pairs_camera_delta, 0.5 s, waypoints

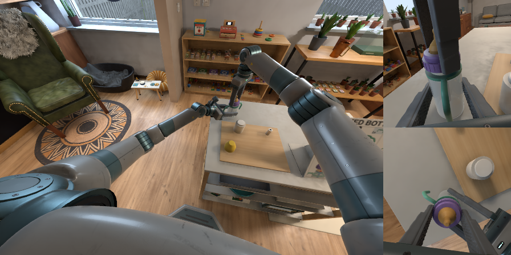R 257 -156 764, 0 63 78, -71 55 -45, 57. L 262 -111 821, 87 -6 49, 38 72 -58, 59. Base. Camera 622, 0 -63 -78

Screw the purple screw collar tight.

R: position x=+1 y=+1 z=+2 rotation rx=-0.2 ry=-1.0 rz=-1.2 grip=+15 | L: position x=+0 y=+0 z=+0 grip=-10 | base forward=+0 left=+0 turn_left=+0.0
